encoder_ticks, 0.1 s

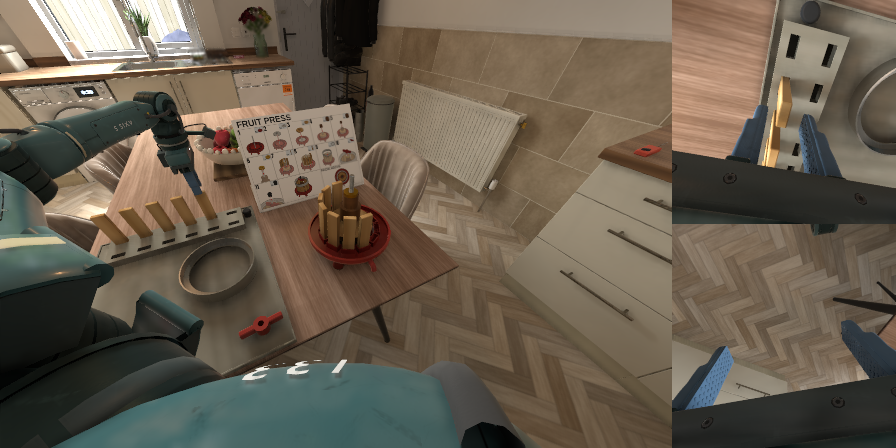R joints -1 118 24 114 -55 98 -147, 327 -352 342, 0 0 -100, 0 100 0, 110. L joints 98 78 -99 62 -88 90 -55, 418 629 147, 0 -1 -100, -62 -78 0, 33. Torso joints 333. Base. Head 26 43. Camera 104 36 506, 66 32 -68, 43 -90 0
2041,3388,2325,3348,1424,3159,375,110,3163,2931,919,2749,1052,3068,1426,33,333,0,0,2048,2341,2538

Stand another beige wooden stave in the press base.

2041,3387,2325,3348,1424,3159,375,110,3112,2931,909,2748,1070,3007,1423,33,333,0,0,2048,2339,2537
